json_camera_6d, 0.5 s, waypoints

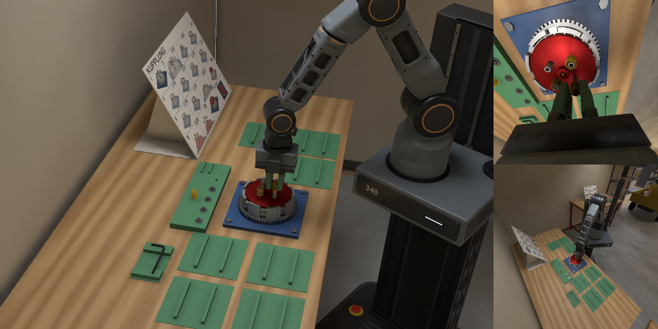R 70 43 1687, -3 83 56, 98 14 -16, 17. Base. Camera 1088, 4 -83 -56
{"arm": {"position": [0.070, 0.043, 1.687], "rotation": [0.208, -0.545, 0.812, 0.978, 0.138, -0.158], "gripper": 0.017}, "base": [0.000, 0.000, 0.000]}

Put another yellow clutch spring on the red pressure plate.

{"arm": {"position": [0.070, 0.052, 1.694], "rotation": [0.208, -0.545, 0.812, 0.978, 0.139, -0.157], "gripper": 0.014}, "base": [0.000, 0.000, 0.000]}
